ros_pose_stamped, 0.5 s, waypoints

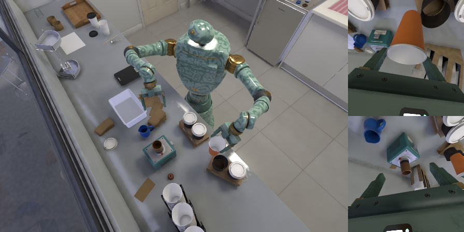R 577 -109 317, 47 33 -82, -52 85 4, 110. L 638 299 280, 41 -40 -82, 69 72 0, 88. Base. Camera 1030 265 1199, -43 -24 -87, -41 91 -5
right_pose: {position: {x: 0.5765, y: -0.1086, z: 0.3166}, orientation: {x: -0.252, y: 0.921, z: 0.101, w: 0.281}}
right_gripper: {position: 0.1095}
left_pose: {position: {x: 0.6380, y: 0.2993, z: 0.2795}, orientation: {x: 0.354, y: 0.885, z: -0.114, w: 0.279}}
left_gripper: {position: 0.0884}
base: {forward: 0.0000, left: 0.0000, turn_left: 0.000}

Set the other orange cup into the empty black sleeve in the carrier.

right_pose: {position: {x: 0.5768, y: -0.1084, z: 0.3164}, orientation: {x: -0.252, y: 0.921, z: 0.101, w: 0.280}}
left_pose: {position: {x: 0.6771, y: 0.3554, z: 0.2445}, orientation: {x: 0.356, y: 0.884, z: -0.113, w: 0.282}}
left_gripper: {position: 0.0880}
base: {forward: -0.0001, left: 0.0000, turn_left: 0.000}
